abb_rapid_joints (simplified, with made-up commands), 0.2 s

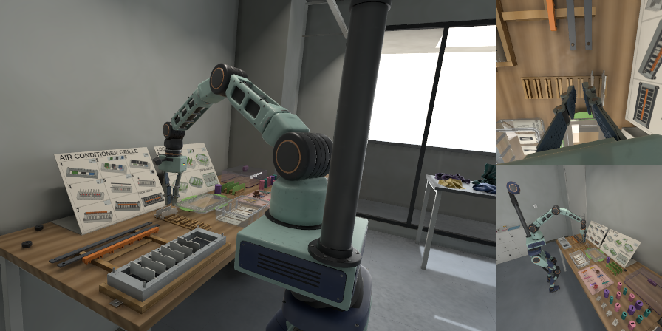R joints 24 56 6 70 -6 55 60, 610 -215 855, -1 1 -100, 98 22 0, 17. Torso joints 359. Base. Camera -138 610 1211, 44 -88 -17, -88 -46 8
MoveAbsJ [24.1,55.6,6.4,69.9,-5.9,55.3,60.2], v10, fine, tool0;
g_MoveTo 17.0;
Set_torso [358.8];
Set_base [0.0,0.0,0.0];

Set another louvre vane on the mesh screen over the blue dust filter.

MoveAbsJ [23.0,61.3,3.8,59.2,-3.6,59.4,68.0], v300, fine, tool0;
Set_base [0.0,-0.1,0.0];
